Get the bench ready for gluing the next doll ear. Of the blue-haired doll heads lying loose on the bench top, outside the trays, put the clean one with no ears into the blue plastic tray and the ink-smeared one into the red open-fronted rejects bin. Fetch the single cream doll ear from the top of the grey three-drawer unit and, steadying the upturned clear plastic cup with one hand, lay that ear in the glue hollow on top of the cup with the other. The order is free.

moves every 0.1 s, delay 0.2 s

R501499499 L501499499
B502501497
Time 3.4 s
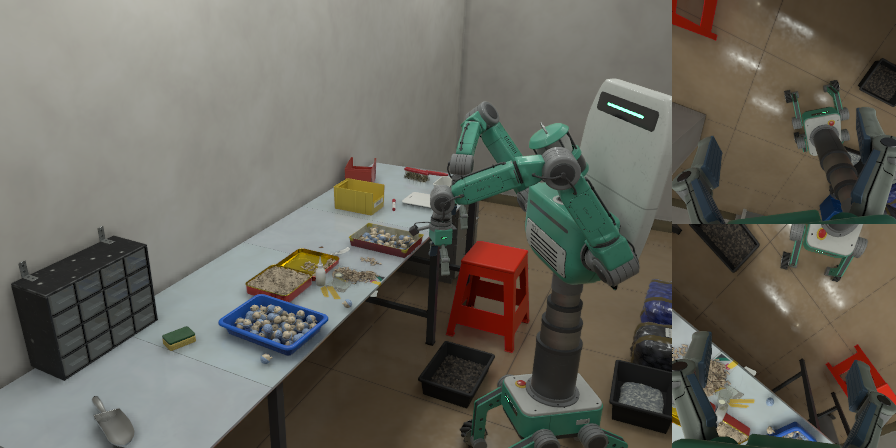C523 R609722774500600500514500401116e643645848 L578720684500600500487500599116e658639672

B506505489
R501498499 B513510479
B520516468
B526520457
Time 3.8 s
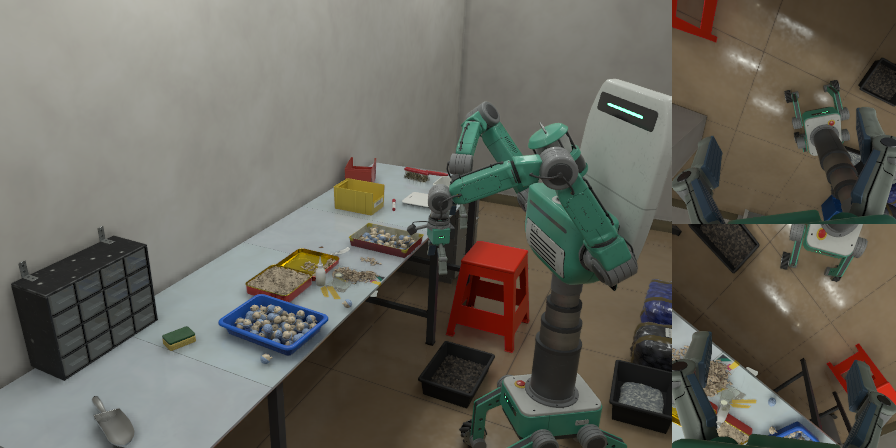C523 R609722775500600500512500401116e643645848 L576720686500600500489500599116e657639672

B532524447
B537526440
B542529433
B545531427
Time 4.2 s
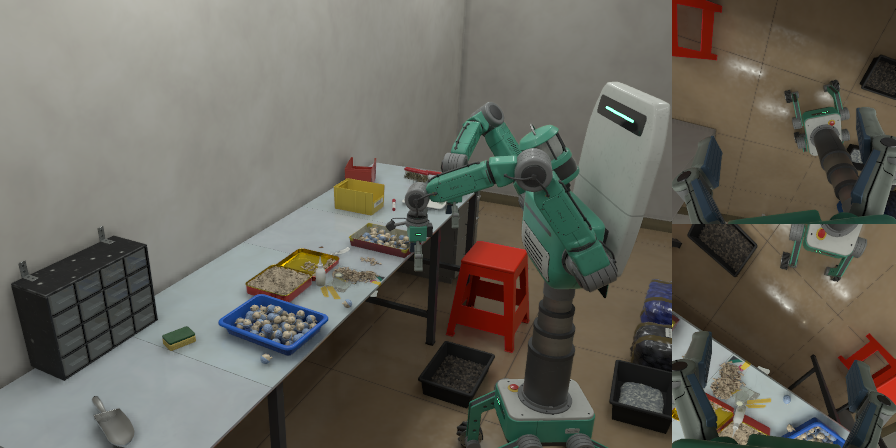C523 R603722777500600500498500400116e646645845 L558720692500600500502500600116e639639669

B547533422
B549534420
L502498500 B551535419
B550534419
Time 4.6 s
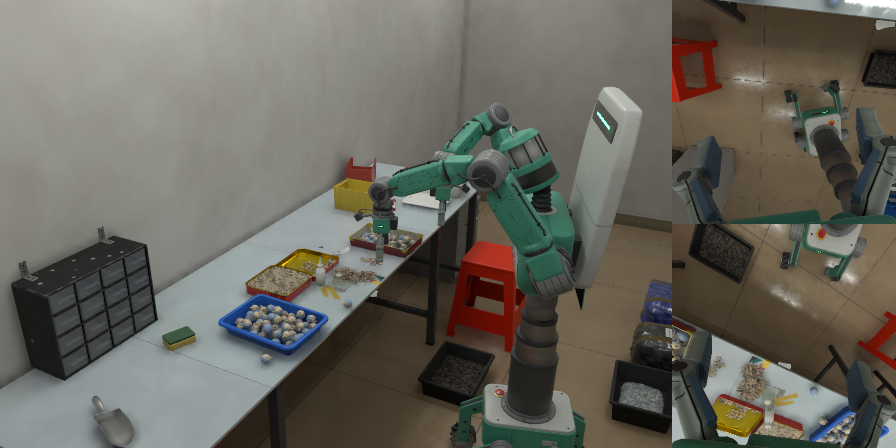C523 R595722783500600500477500403116e652645841 L533720710500600500524500597116e608639670

B549534421
B546532425
B544531429
B539528436
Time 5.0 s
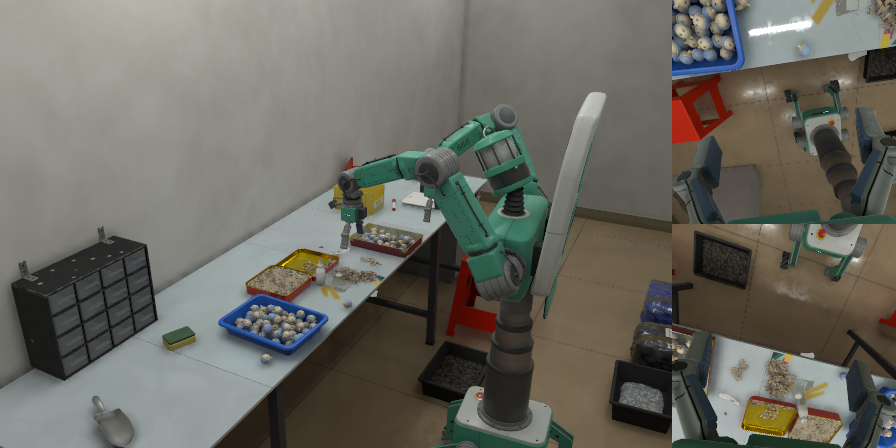C523 R587722792500600500452500412116e658645832 L508720738500600500548500588116e566639682

B535525443
B529521453
B523517462
B516512473
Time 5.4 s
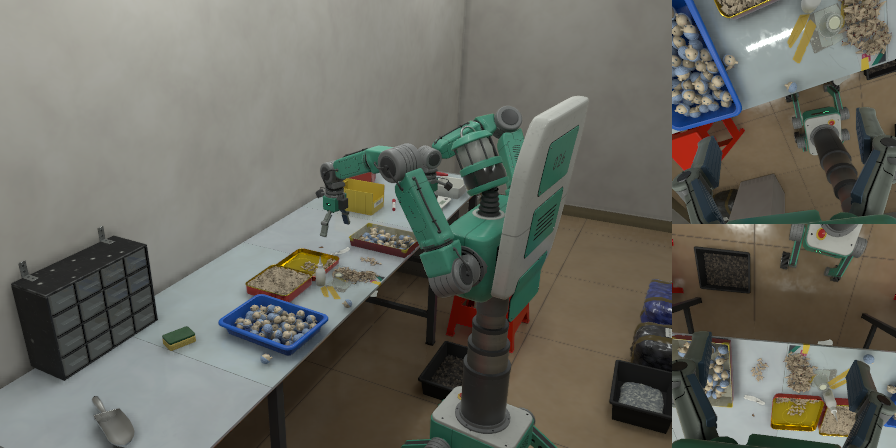C523 R583722799500600500438500422116e661645827 L496720759500600500562500578116e544639694

B509507484
hold
hold
hold
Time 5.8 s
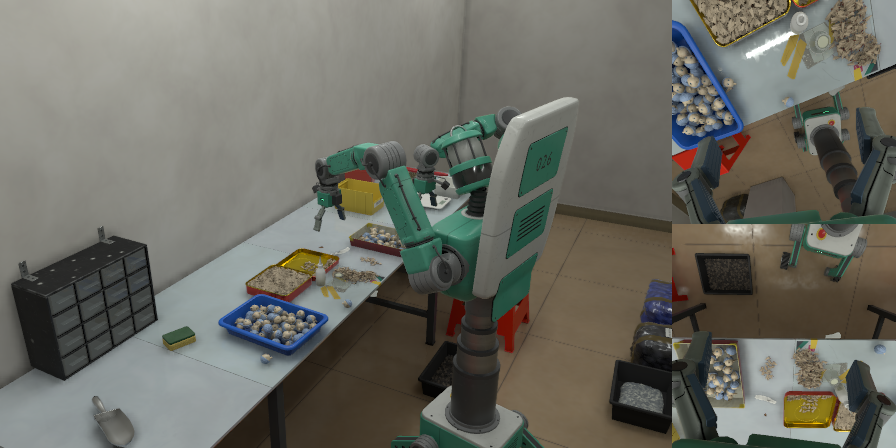C523 R582722801500600500434500425116e661645825 L493720767500600500566500575116e538639698

hold
hold
hold
hold
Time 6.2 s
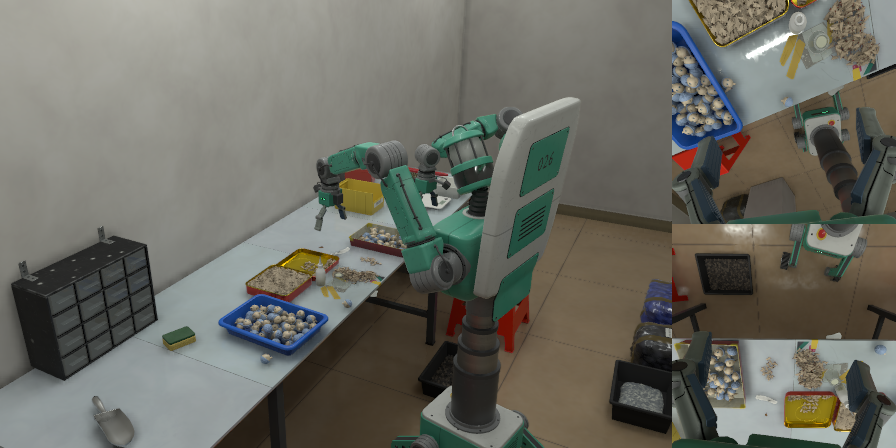C523 R583722802500600500434500425116e661645825 L494720767500600500566500575116e538639698

R498500499498503501500 L502504497500498500460
R495502500496507502500 L503510495500496499460
R491504501493513504500 L506519493499492497460
R487506501490518506500 L508527491499488497500
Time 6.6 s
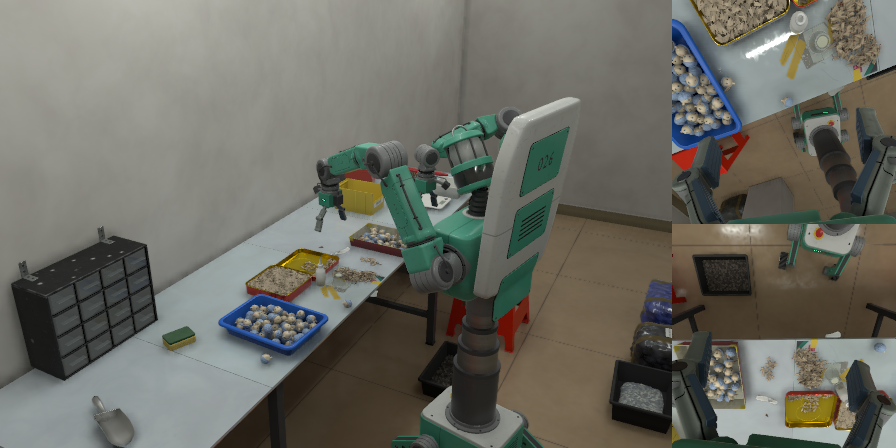C523 R582723802499600498432498427116e661645825 L494721766500600500565500576116e538639698

R484508502487522507500 L510535489499486496500
R483509502485525508500e504515516 L511538488499485496460
R482510503485526508500 L511539487499484496479
R482510503485526508500 L511539487498484496500
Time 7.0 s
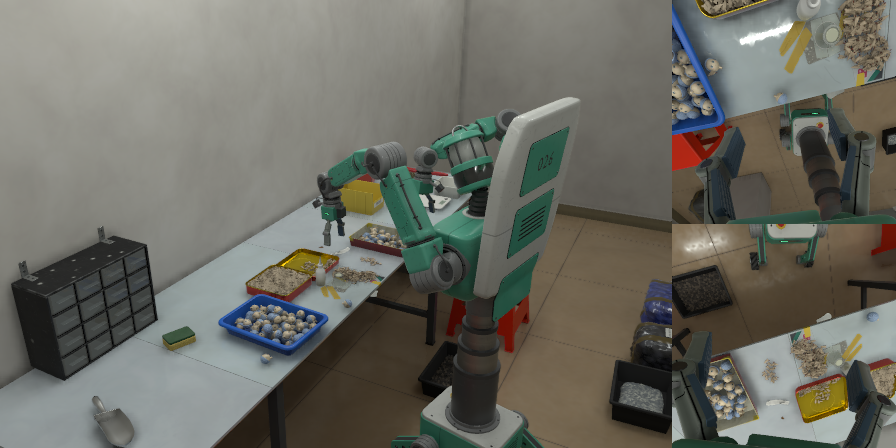C523 R576726803488598484415481450116e662648828 L498734763506600498551498586076e537640700

R482509503485526508500 L511539487499484495500
R482508502485526509500 L511540487499484495500
R482509503485525509500 L511539487499484496500
R482509503485525508500e502509508 L511538488499485496500
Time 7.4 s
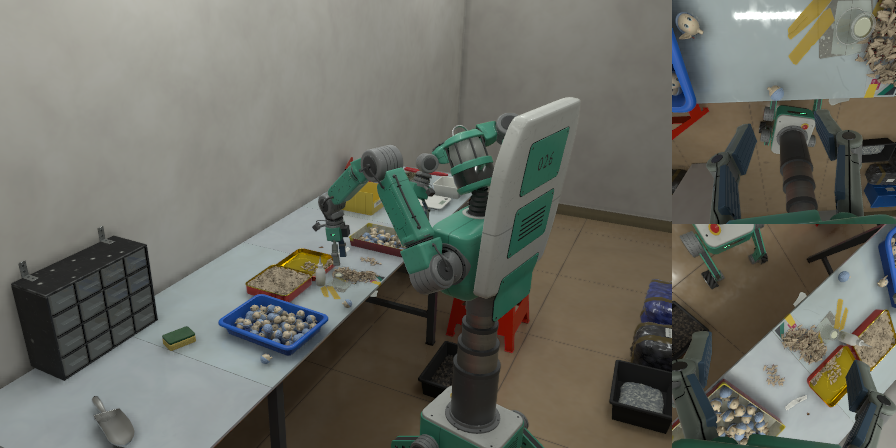C523 R568731805465589471408462497116e665653834 L503754757513599498526498597060e534645705

R482509503485526508500e498506505 L510536489499486496500
R482509503485526508500 L508532490499487496500
R482508503486525508500 L506523491499490497500
R482508503486525508500 L505514494500494498500
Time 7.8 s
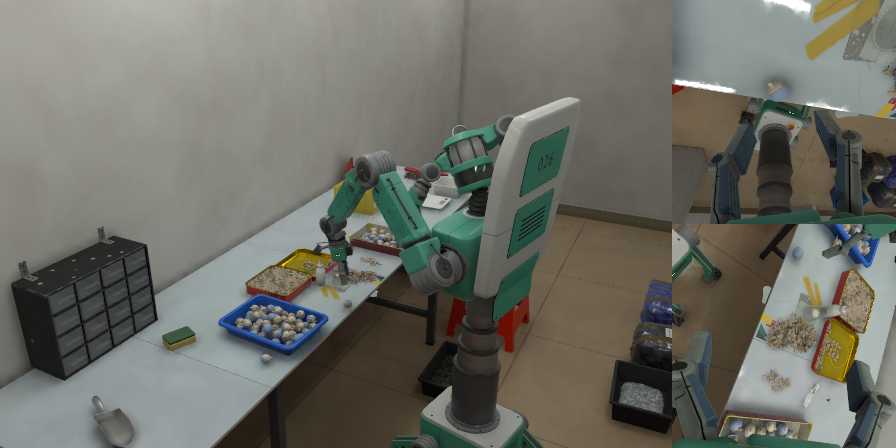C523 R561735807446578469417456535116e666655836 L506768753519598499507499600060e530649709

R482508504485526509500 L503505497
R482509504485526509500 L501500498500499500500
R482509505486526508500
R482509504486526508500
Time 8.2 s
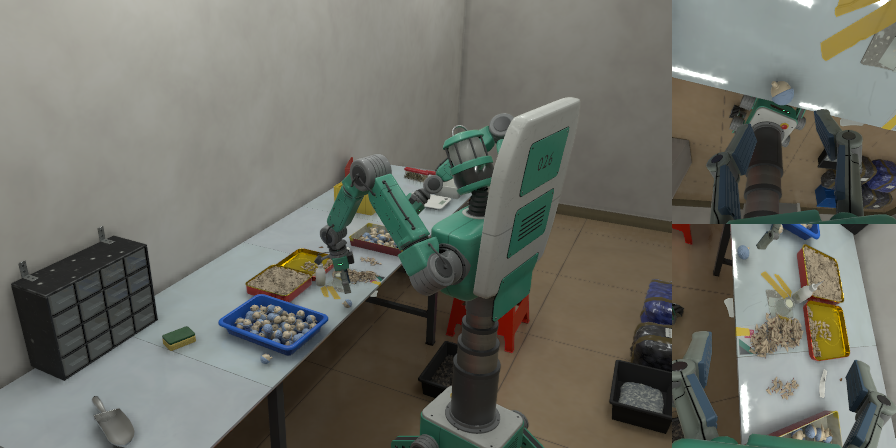C523 R553740810427564478443459571116e660653834 L508774752521598500499500600060e527653710

R482509504485526508500e467504496
R483509504485526508500e466508498 L500499499
R482508505486525509500e466512499
R483509504486525508500
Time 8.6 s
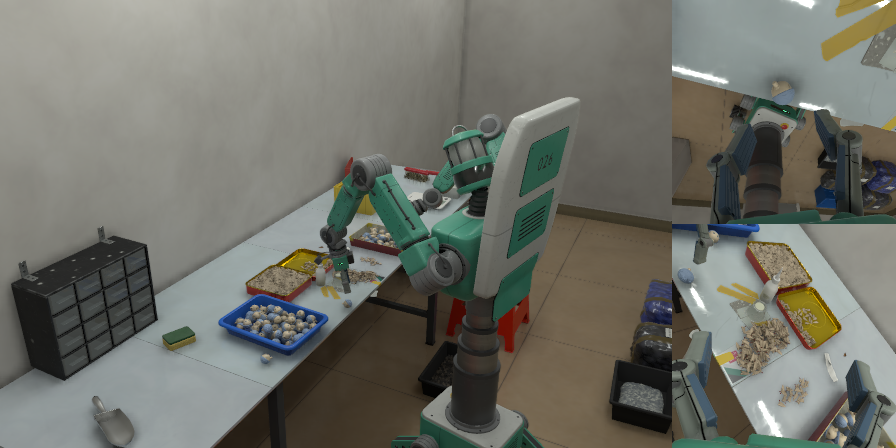C523 R545744812415552496479473594116e648653831 L508774751521598500499500600060e527652710

R484508504487524508500
R486506503488521507500
R490504502491516505500
R494502501495510503500
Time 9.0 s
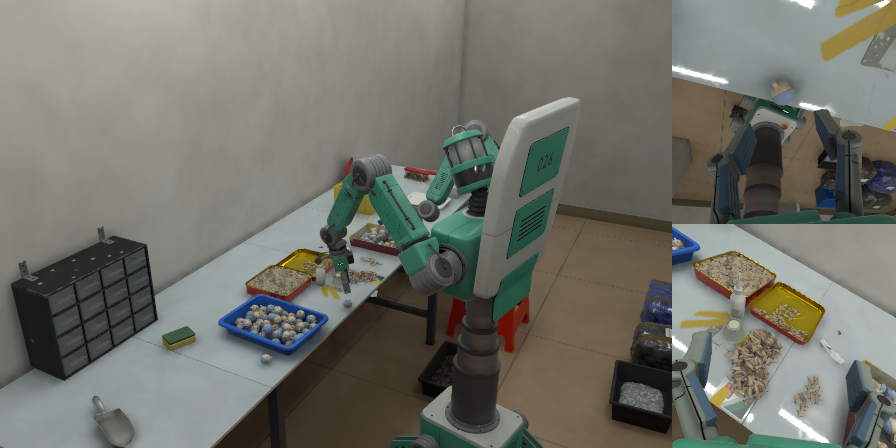C523 R538749815411543518516492598116e634658831 L508774752521598500499500600060e527652710

R498500500498505502500
hold
hold
hold
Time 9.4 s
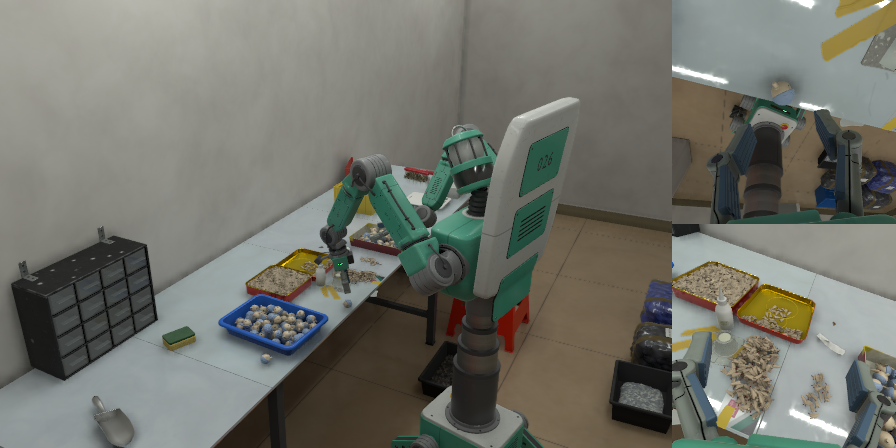C523 R536750816413541527529500596116e628662831 L508774751521598500499500600060e528652710

hold
hold
R500497498 L501498498
R500496498
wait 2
R501499499
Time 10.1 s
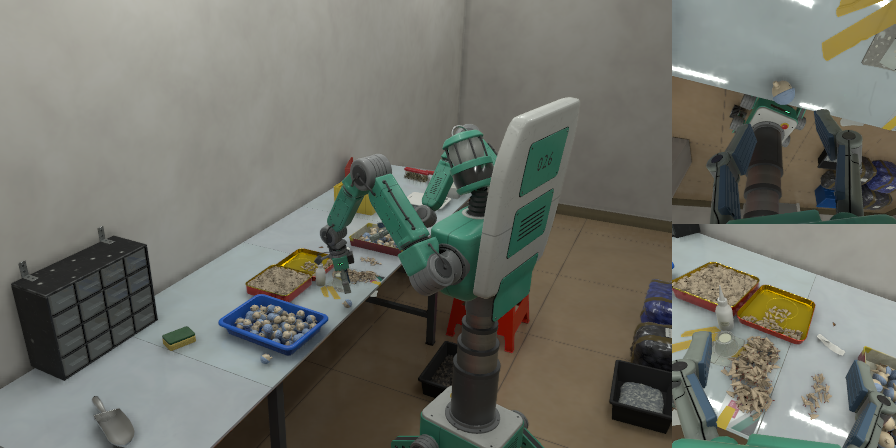C523 R536749815413541526529500596116e628662831 L508774751521598500499500600060e528652710

hold
L501502499
L501508500
L502517500
L502524500
L502528500
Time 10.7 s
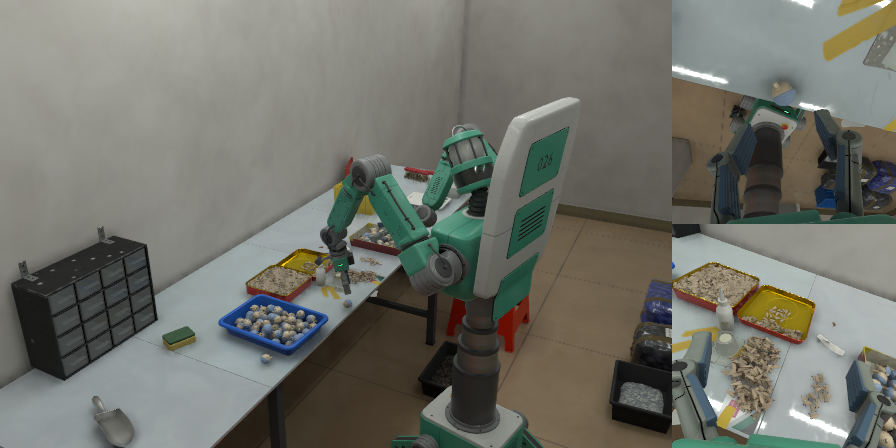C523 R536749815413541526529500596116e628662831 L508775751521598500499500600060e527653711

L501527500
L501521500
L501515500
L501510499
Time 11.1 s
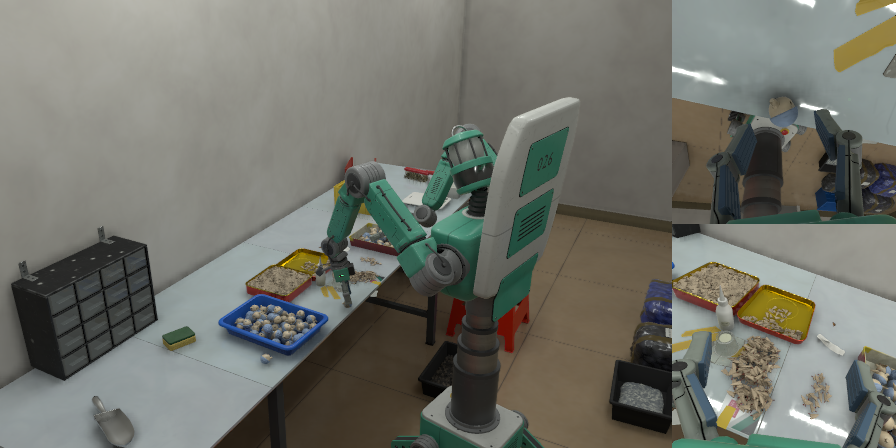C523 R536749815413541526529500596116e628662831 L509787752521598500499500600060e523661715

L501506499500501501500
L500502499
hold
hold
